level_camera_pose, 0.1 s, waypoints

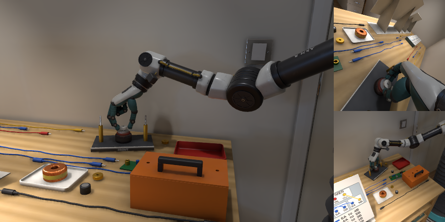R -140 249 811, 0 100 0, -98 0 -17, 26, tips 15 26 125, 24 67 126, 6 67 126, -10 43 56, -22 42 51. Base. Camera 1138, 1 23 97, 100 -3 0
R465562453500600500402500483026t500500500i500500500m500500500r500500500l500500500 B500500500

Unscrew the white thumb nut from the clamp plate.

R465562453500600500407500536029i500502500m500501500r500499504l501498505
